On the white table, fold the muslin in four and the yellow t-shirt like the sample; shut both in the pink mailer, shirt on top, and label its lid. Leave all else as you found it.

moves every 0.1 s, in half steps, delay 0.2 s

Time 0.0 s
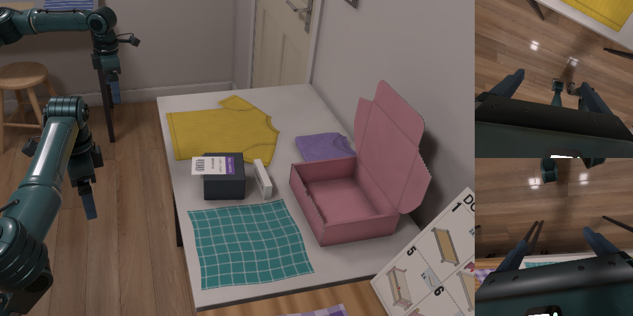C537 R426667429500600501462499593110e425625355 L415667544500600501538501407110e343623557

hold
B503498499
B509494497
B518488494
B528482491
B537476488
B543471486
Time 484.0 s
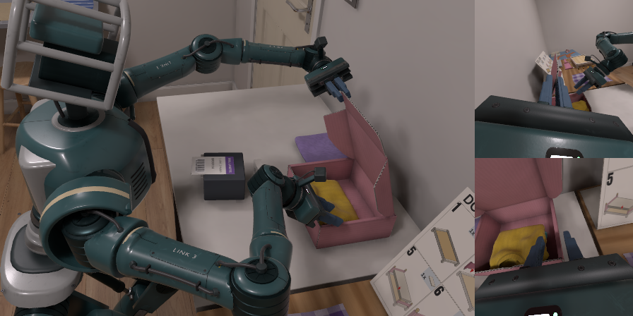C537 R565681435579558518523500403038e515639351 L572634489522500403413544480012e485630534

L499498504
L499498508
L496498513500500500504
L495498519
L492498521
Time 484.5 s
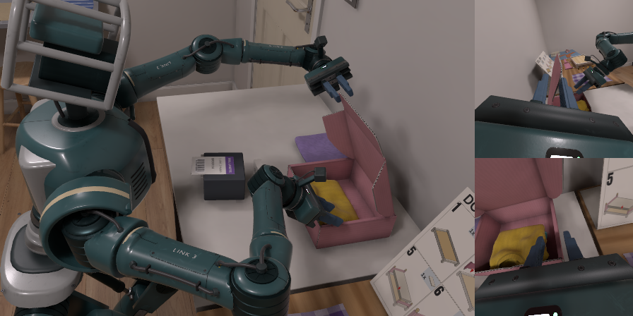C537 R565681435579558518523500403038e515639351 L572634491523500403413544480026e485630535

L492498523
L492498523500500500504
R502504500 L493498519
R504508501 L494500513498498502500
R506512501 L495500507495490505500
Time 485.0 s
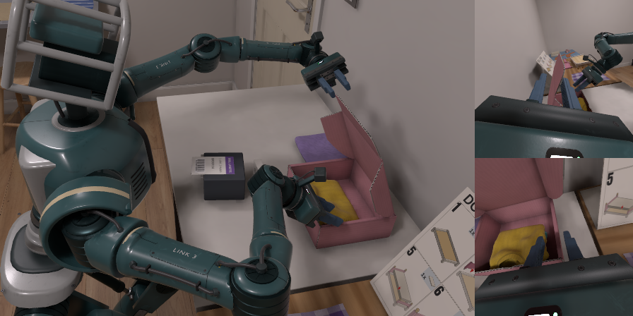C537 R565681435579558518523500403038e515639351 L570633496522500403413544480030e484630537

R506512501500500500497 L496498501494482509503e455486553
R506514501 L492498499494478511500
R508516501e502502502 L488500498492476511500
R510518500500500502500e502502502 L486502498492476513500
R510518500500500502497e502504502 L484504497494476513504
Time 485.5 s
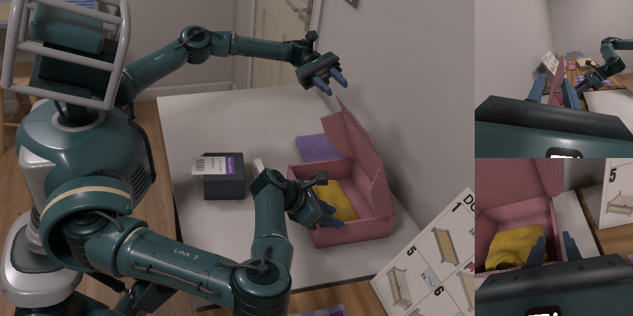C537 R567684435579558518523500403035e515641352 L568633497533498406413538468033e476628546

R508520501 L483504495494478511500
R508518501 L481504495492478511500
R508514499 L481502495492476513500
R506514499 L478504496492476513503
R506512501 L478504496492478511500
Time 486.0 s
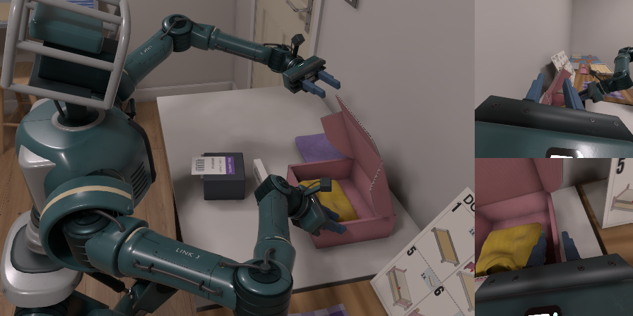C537 R569689436579559518523500403032e516642353 L564634496553496416419526448037e462625557

R506510501500500500492 L480506497492478511500
L483506495492478513500
R500502500500500500492 L483506495492478513503
L483506495494478511500
R500500500500500500492 L485508495494478511500
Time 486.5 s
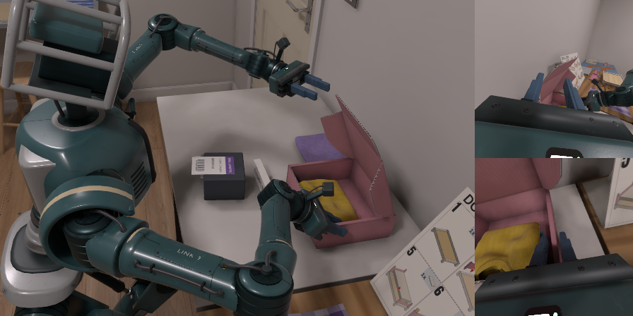C537 R571692435579559518523500403020e516644353 L558635495572497431432511428043e451629565

L487508496492478513500
R500500500500500500496 L488508498492478513504
L492506501496480512500
L494506497500484512503
L496508489502488514500
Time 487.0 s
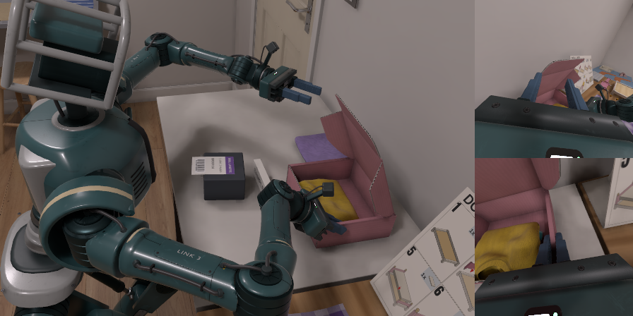C537 R571692435579559518523500403010e516644353 L555637493584502445445500416047e449645568

R500500500500500500497 L497512483501490516500
R500500500500500500497 L497514481501490516500
R500500500500500500497 L497518479503488517505
R500500500500500500497 L498520475503488517500
R500500500500500500497 L500520476501490516500
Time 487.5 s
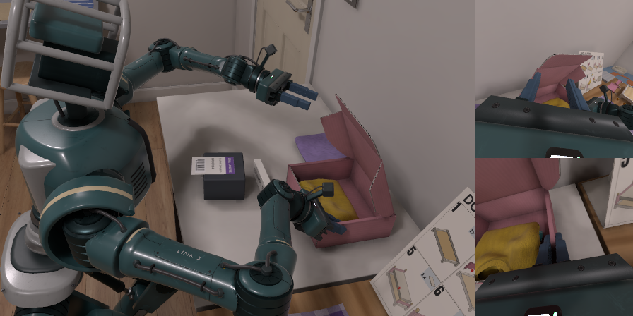C537 R571692435579559518523500403009e516644353 L553640490589515457458494410054e454647566

R500500500500500500497 L501514484500492510500
R500500500500500500497
R500500500500500500497
R500500500500500500497
R500500500500500500497 L500500498500500500503
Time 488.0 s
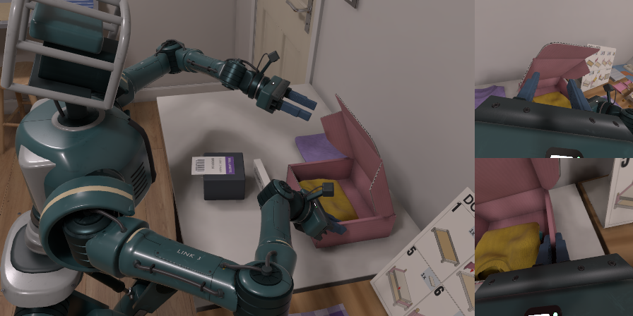C537 R571692435579559518523500403009e516644353 L553644486590524464465492407055e458647563

R500500500500500500497 L500508490501496508500
R500500500500500500497 L501516480501492516500
R500500500500500500497 L502520474501490520500
R500500500500500500497 L502524476501488520504
R500500500500500500497 L504524478503488521500
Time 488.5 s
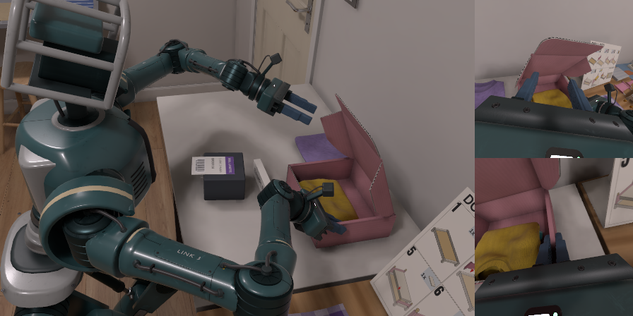C537 R571692435579559518523500403009e516644353 L554646483589533468470489405058e463645560

R500500500500500500497 L504524476503488521500
R500500500500498500497 L504526476501490520500
L504526478501490520505
L503526480503488521500
L503526480502488523500
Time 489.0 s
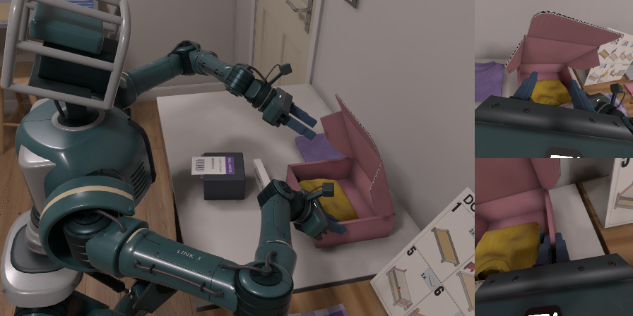C537 R571692435578559519523500403009e516644353 L554652478585548477481486403066e471643554

R500500500498500500497 L503530480500488522500e530484467
R500500500498500500497 L505530481503488521503
R500500500500500500497 L507530481505490521500
R500500500500500500497 L509534481505490521500
L513536482503490521500
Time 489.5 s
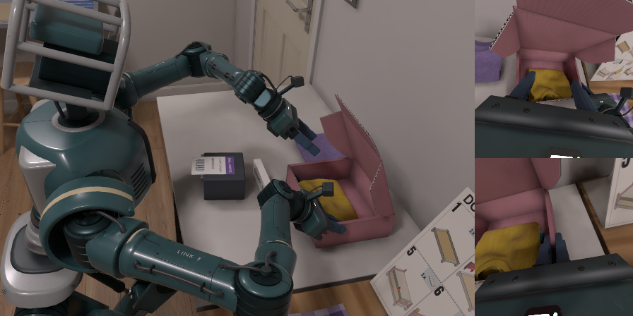C537 R571692436579559518523500403009e516644353 L556660472576564488495486401070e479639545

L515538482503490521503
R500500500500500500497 L517538483504490523500
L517538485504490523500
R500500500500500500497 L519540485505490521500
R500500500500500500497 L518540487505490521503
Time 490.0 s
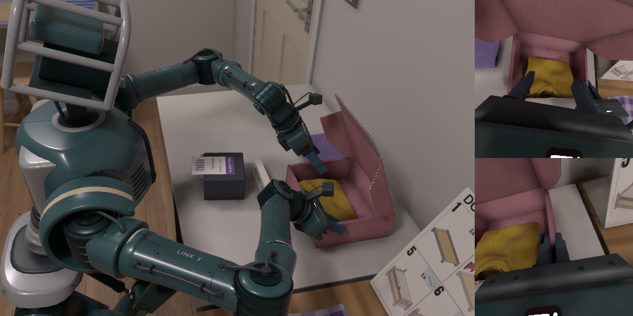C537 R571692435579559518523500403009e516644353 L560671467560580498509491401073e488640531

L518536489505490521500
L517534493505490521500
L515532496505490521500
L512530498505490521500
L510526500502494512500
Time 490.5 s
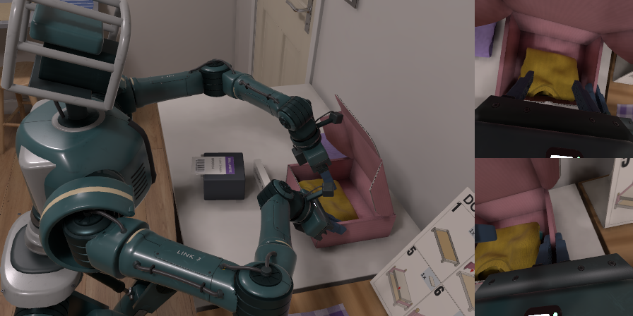C537 R571692436579559518523500403009e516644353 L565680465545589506518497402076e493641521

R500500500500500500497 L510524502501498504503
R500500500500500500497 L510524504500500500500
L510522502
L508520501e500506498
Re502496502 L508520501e501500496
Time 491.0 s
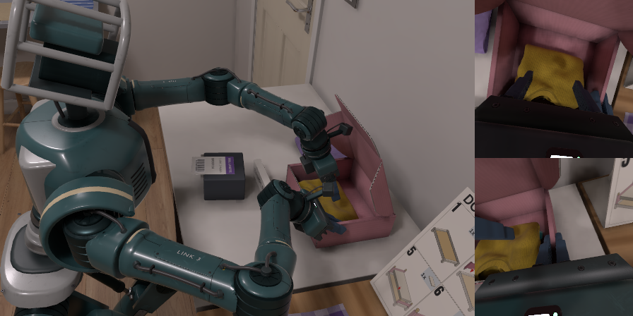C537 R571692436579559519523500403009e516644353 L568687465538592509522500402079e495643514

L508518501e503504494
L508516501
L506518501
L506514501
L504508501
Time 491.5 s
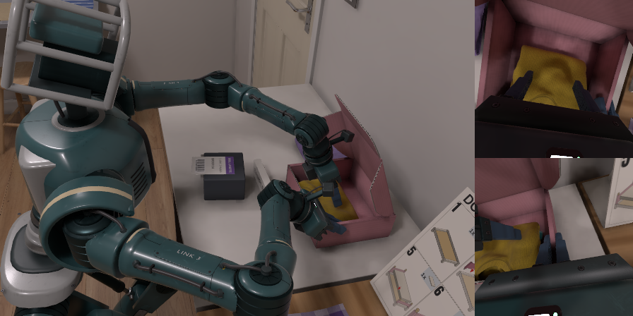C537 R571692436579559519523500403009e516644353 L570691466538592509522500402079e495645513

R500500500498500500497
R500500500498500500497
R500500500500500500497
R500500500500500500497
hold
hold
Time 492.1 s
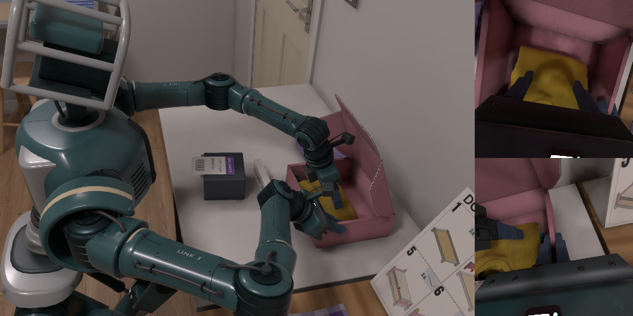C537 R571692436579559518523500403009e516644353 L570693466538592509522500402079e495646512

L502504502
L504508503500500502500
L504510503499502504500
L504510503497502504500
L505512505497502504500
L505512505499502504500
